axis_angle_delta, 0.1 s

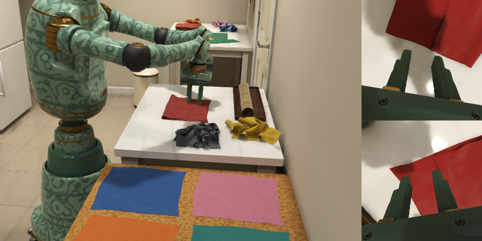R 548 -136 916, -5 -1 -100, -98 19 5, 30. L 549 111 915, -5 2 -100, -99 -10 5, 30. Base. Camera 630 -1650 1461, -8 92 -38, 100 9 2

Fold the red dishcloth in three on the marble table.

right position: 0.7 -0.4 0.3; rotation: 0.08 -0.60 0.80 4.1
left position: 0.4 -0.4 0.3; rotation: -0.16 -0.71 -0.68 3.6
base: 0.0 0.0 0.0
